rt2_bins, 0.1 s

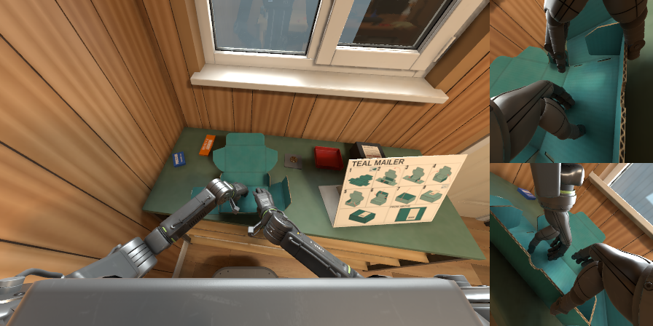R 395 -54 60, 28 6 -96, 93 21 28, 81, tips 12 -8 103, 18 89 104, 3 89 105, -11 90 103, -24 88 86. L 437 20 16, -4 4 -100, -72 69 5, 40, tips 13 -13 105, 17 -66 105, 4 -66 105, -10 -66 102, -23 -67 92. Base. Head 0 54. Camera 120 0 720, 59 0 -81, 0 -100 0

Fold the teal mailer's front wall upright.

0 127 129 119 126 142 127 10 127 128 127 128 128 128 128 128 128 128 128 128 128 128 128 128 128 128 128 128 128 125 128 128 128 128 128 128 128 128 128 128 128 128 128 128 128 128 128 128 128 128
